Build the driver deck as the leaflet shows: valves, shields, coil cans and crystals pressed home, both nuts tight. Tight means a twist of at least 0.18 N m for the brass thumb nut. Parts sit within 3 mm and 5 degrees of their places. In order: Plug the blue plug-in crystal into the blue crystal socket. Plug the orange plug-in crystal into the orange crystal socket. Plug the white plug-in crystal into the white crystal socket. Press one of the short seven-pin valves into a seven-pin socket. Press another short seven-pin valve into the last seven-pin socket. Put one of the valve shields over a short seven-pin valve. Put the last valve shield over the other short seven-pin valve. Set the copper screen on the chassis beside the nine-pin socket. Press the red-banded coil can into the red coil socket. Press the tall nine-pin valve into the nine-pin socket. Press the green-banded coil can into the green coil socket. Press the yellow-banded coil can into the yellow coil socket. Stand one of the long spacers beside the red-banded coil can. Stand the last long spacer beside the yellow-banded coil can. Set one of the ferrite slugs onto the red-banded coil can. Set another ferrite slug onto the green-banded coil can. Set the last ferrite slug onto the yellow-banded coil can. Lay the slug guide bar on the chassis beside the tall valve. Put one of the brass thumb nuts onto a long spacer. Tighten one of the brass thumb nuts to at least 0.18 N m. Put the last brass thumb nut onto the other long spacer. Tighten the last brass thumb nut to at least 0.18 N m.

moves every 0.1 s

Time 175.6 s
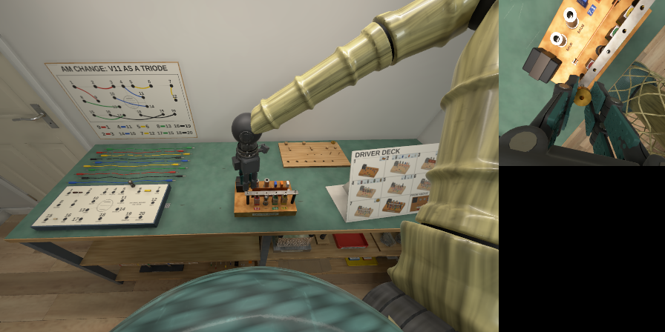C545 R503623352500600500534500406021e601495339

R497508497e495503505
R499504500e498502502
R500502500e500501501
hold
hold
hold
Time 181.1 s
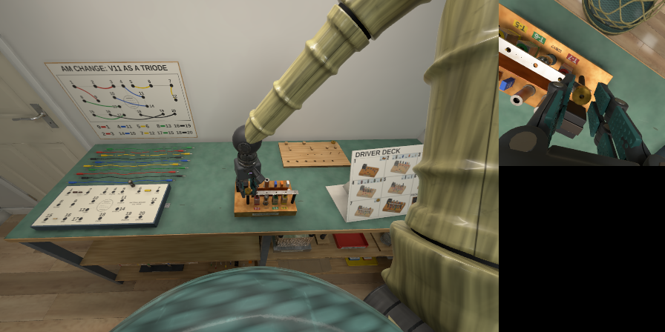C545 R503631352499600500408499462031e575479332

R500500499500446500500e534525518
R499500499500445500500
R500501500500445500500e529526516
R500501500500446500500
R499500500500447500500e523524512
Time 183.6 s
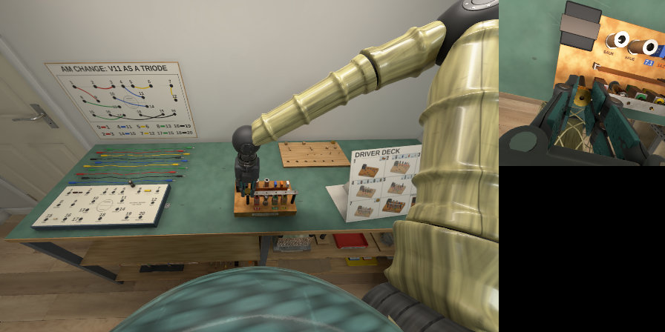C545 R503631352500600500599500487021e605510347

R499499500501553500500e489483494
R499499500501553499500
R499499500500552500500e487482493
R499499500500552500500
R499499500500552500500e484480491
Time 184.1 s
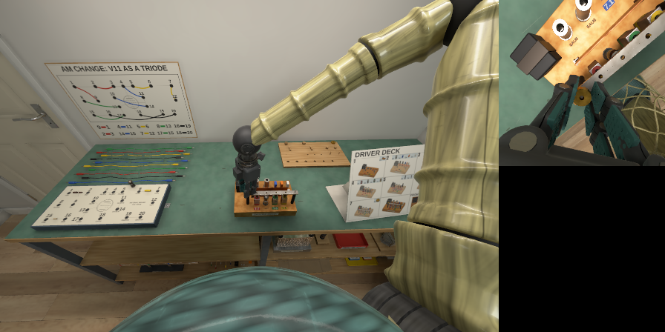C545 R503632351499600500543500410021e598500344

R499499500500553499500e484481491
R499499500500553499500
R499499500500554500500e477476488
R499499500500555500500e476476487
R499499500500555499500
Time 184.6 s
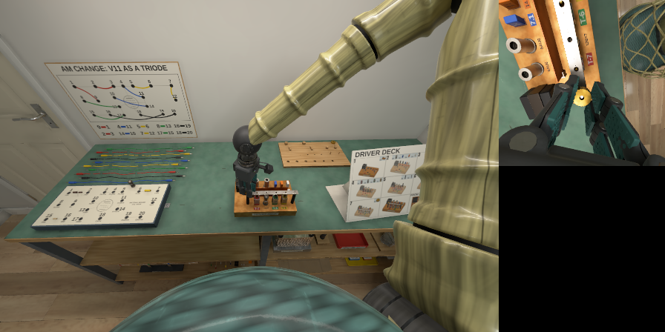C545 R503632351499600500446499416021e587488338

R499499500500555499500e469475484
R499498500500555499500
R500498500500555500500e464475481
R500498500500555499500e461476480
R499498500500555499500e459478478
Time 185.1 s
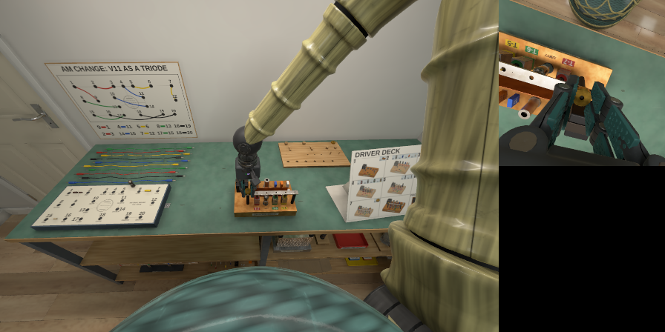C545 R503632351499600499400499505021e568476329

R499498500501554499500
R499498500501554499500e458483478
R499498500500555499500
R500498500500555499500
R500498500500555499500e462490479
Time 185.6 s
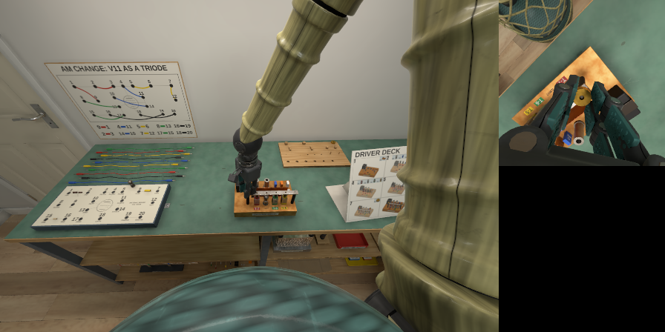C545 R503632351499600500454500589021e546467318

R499498500500555499500
R499498500500553499500e467494482
R499498500500535499500
R499498500500513499500
hold
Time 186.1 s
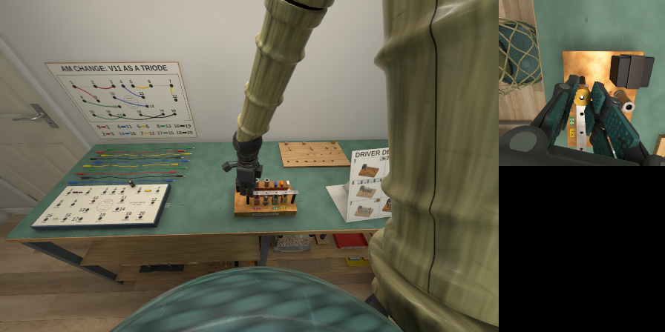C545 R503632351499600500526500596021e533465311

R499498500500500500500
R499498500500498500510
R499498500500480500500
R500498499500458500500e526502511
R501500499500447500500
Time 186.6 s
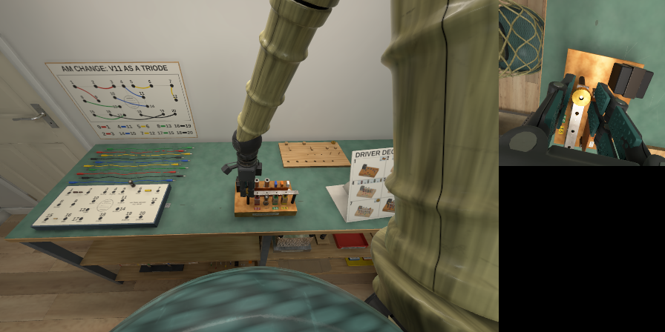C545 R503631352500600500496500600031e538465313

R501501500500445500500e536507518
R500500500500445500500
R500500500500446500500
R500500500500446500500e540514522
R500500500500446500500
